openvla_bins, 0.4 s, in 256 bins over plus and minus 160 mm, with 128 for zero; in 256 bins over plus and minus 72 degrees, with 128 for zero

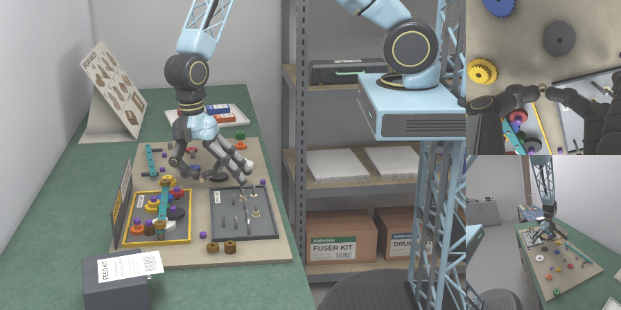R -79 58 1455, 11 93 35, 97 -3 -25, 7, tips 0 -17 158, 30 113 166, 0 13 160, -30 113 166. Base. Camera 639, -3 -93 -37

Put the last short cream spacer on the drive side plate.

196 117 97 128 112 125 0 128 128 128 128 127 129 128 128 128 128 128 128 128 128 128
